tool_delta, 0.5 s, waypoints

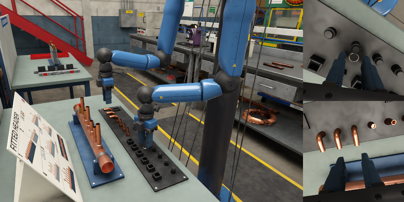R -215 426 1028, 0 100 1, 46 0 -89, 32. L -15 535 812, 0 100 0, 74 0 -67, 32. Base. Camera 555, 1 38 92, 100 -2 0

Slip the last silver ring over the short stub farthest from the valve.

R530540551500500500503 L500501514500500500500 B500500500
